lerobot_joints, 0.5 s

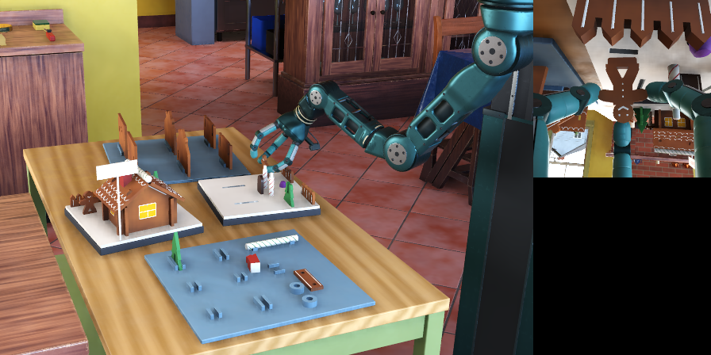R joints 85 31 85 -2 -74 -107, 215 -577 81, 62 -33 -71, 69 66 30, 45, tips 0 -33 152, 30 17 152, -22 13 151. Torso joints 602. Base. Camera 1558 825 783, -65 -67 -36, -72 69 2
{"j1.pos": 84.9, "j2.pos": 31.0, "j3.pos": 85.3, "j4.pos": -1.7, "j5.pos": -73.7, "j6.pos": -107.5, "grip.pos": 31, "thumb_x.pos": 0.0, "thumb_y.pos": -32.7, "thumb_z.pos": 152.2, "index_x.pos": 29.9, "index_y.pos": 17.3, "index_z.pos": 151.9, "middle_x.pos": -22.3, "middle_y.pos": 12.9, "middle_z.pos": 150.6, "t1.pos": 601.7, "forward.pos": 0.0, "left.pos": 0.0, "turn_left.pos": 0.0}

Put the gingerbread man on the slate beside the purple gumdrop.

{"j1.pos": 83.0, "j2.pos": 31.3, "j3.pos": 84.2, "j4.pos": -6.0, "j5.pos": -73.4, "j6.pos": -107.4, "grip.pos": 21, "thumb_x.pos": 0.0, "thumb_y.pos": -27.4, "thumb_z.pos": 150.4, "index_x.pos": 22.5, "index_y.pos": 14.1, "index_z.pos": 150.0, "middle_x.pos": -22.7, "middle_y.pos": 13.3, "middle_z.pos": 150.6, "t1.pos": 601.7, "forward.pos": -0.2, "left.pos": 0.0, "turn_left.pos": 0.0}
